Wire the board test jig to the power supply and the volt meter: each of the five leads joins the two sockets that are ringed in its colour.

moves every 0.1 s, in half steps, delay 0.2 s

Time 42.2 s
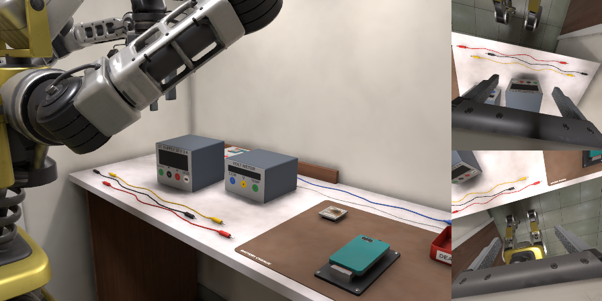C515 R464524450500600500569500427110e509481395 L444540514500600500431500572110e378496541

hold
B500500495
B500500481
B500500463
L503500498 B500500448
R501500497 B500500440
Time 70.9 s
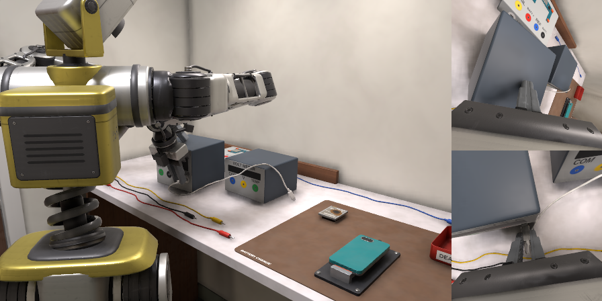C515 R468596522523593529579500438015e524527513 L470571547562579500571445457000e374510515

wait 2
R502502509
hold
R504500507
R505500506
hold
R506502508502502499500
R506504508
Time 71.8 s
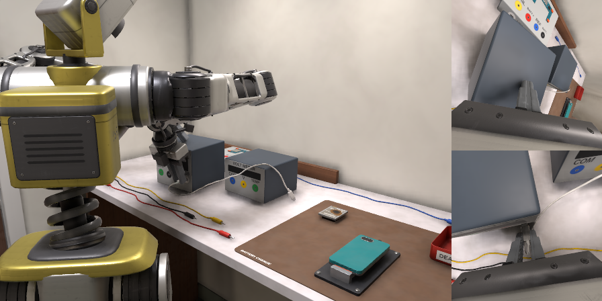C515 R468596521522593529579500438015e525526513 L470571547562579500571444457000e374510515

R507504505
R505506506
hold
R505508509
hold
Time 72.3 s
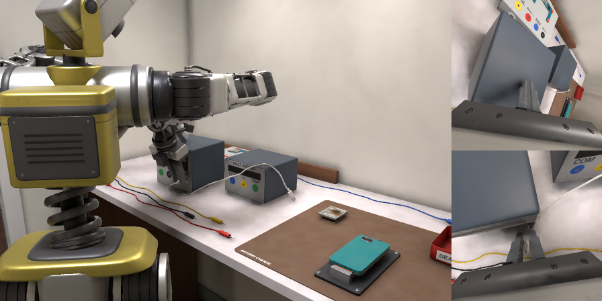C515 R468596522523593529579500438015e525527513 L470571547562579500571445457000e374510515

R502506509
hold
R500506510
R500504510
hold
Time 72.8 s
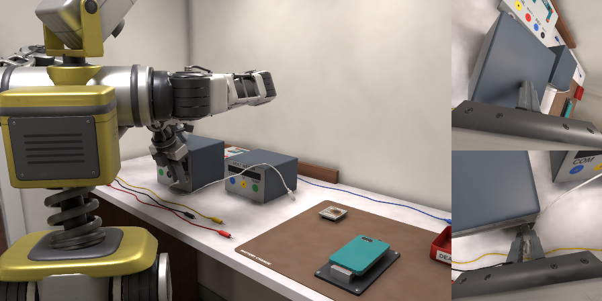C515 R468596522523593529578500438015e524527514 L470571547562579501571445457000e374510515

R500502510
R502500509
R502498509
hold
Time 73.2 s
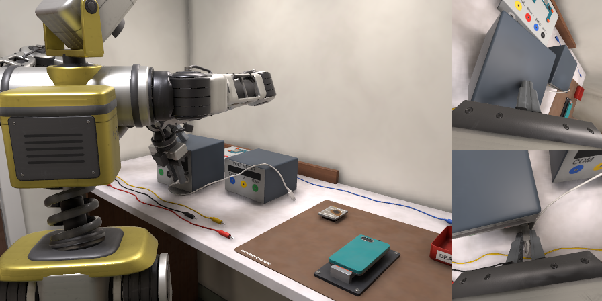C515 R468596522523593528578499437015e524527514 L470571547562579501571445457000e374510515

R504498507
R505498506
R507496505
R508498506
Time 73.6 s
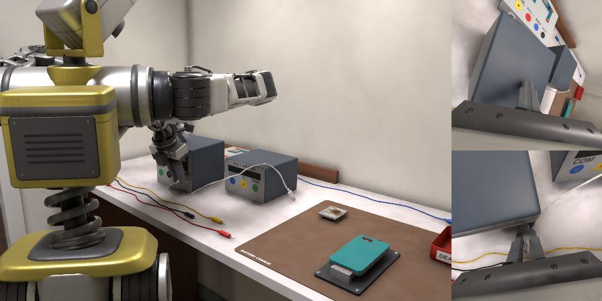C515 R468596522522593528578500438015e525527513 L470571547562579500571444457000e374510515

R509500505
R511500504
hold
R510502502
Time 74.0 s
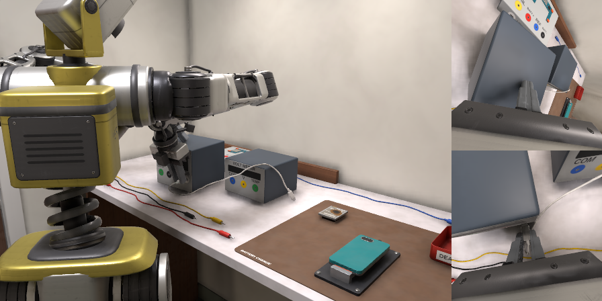C515 R468596521521593529579501439015e525526513 L470571547562579500571444457000e374510515

R513506503
R511506504
R510508502
hold
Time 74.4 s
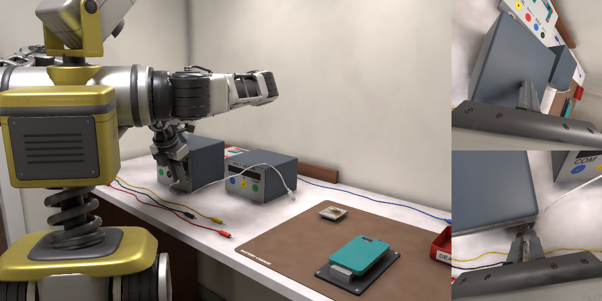C515 R468596521521593530579501439015e526527513 L470571547562579500571444457000e374510515

R509512505
hold
R507512505
R505510506500502500500
